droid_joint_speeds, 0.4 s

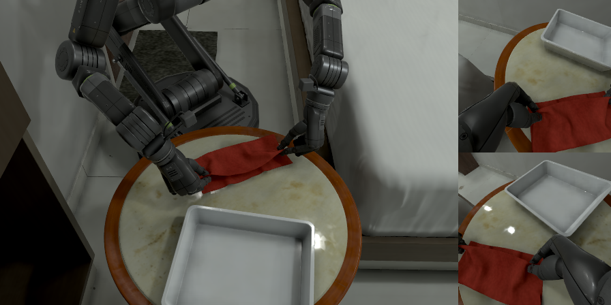R joints 15 36 7 92 58 -72 35, 480 -350 548, -10 68 -73, 83 -35 -44, 0, tips 14 40 126, 17 53 126, 6 45 63, -10 43 56, -22 42 51. L joints 70 -2 -74 50 69 -52 48, 554 -148 548, -49 -46 -74, -87 21 45, 0, tips 15 -38 126, 17 -51 125, 6 -45 63, -10 -43 56, -22 -41 51. Torso joints 123. Camera 931 -711 1274, -48 47 -74, 69 72 0

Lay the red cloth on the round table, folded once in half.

[-0.09, -0.06, 0.04, 0.03, -0.08, 0.24, -0.13, 1.00, 0.000, 0.000, 0.000, 0.000, 0.000, 0.000, 0.000, 0.000, 0.000, 0.000, 0.000, 0.000, 0.000, 0.000, 0.000, 0.07, -0.06, -0.15, -0.18, 0.20, 0.11, -0.09, 1.00, 0.000, 0.000, 0.000, 0.000, 0.000, 0.000, 0.000, 0.000, 0.000, 0.000, 0.000, 0.000, 0.000, 0.000, 0.000, 0.000]
